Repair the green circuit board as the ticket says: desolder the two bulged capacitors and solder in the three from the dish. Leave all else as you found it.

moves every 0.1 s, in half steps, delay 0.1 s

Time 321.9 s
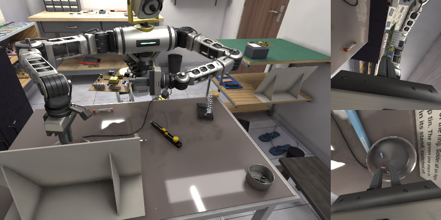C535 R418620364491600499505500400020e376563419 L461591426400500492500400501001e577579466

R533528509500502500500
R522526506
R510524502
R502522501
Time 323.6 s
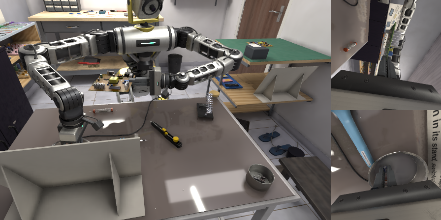C535 R424631365492600500504500400008e379566417 L461591426400500492500400501001e577579466

R492504494
hold
R500502500499500502510
R502500501499500502506
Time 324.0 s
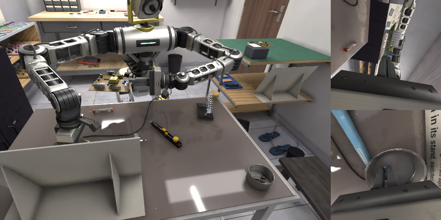C535 R423631364492600500504500400008e379566417 L461591426400500492500400501001e577579466

R500500500
hold
R500500500
R506500501
R513500501
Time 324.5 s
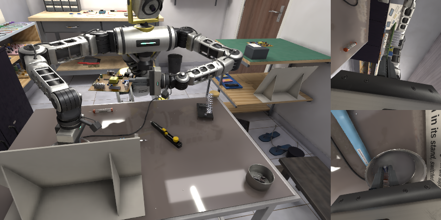C535 R423631364491600500504500400014e379566417 L461591426400500492500400501001e577579466

R514500502
R513500501
R509500500
hold
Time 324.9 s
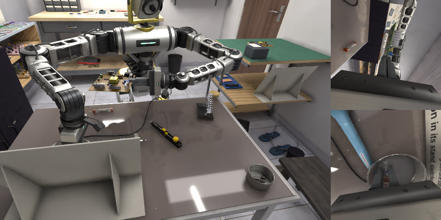C535 R425631365491600500504500400014e381567416 L461591426400500492500400501001e577579466

hold
R500500500500500500486
hold
hold
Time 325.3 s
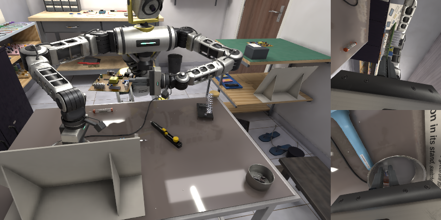C535 R426631364491600500504500400014e381567416 L461591426400500492500400501001e577579466

hold
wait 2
R500472500
R499442502501502498500
R500430504499502493500
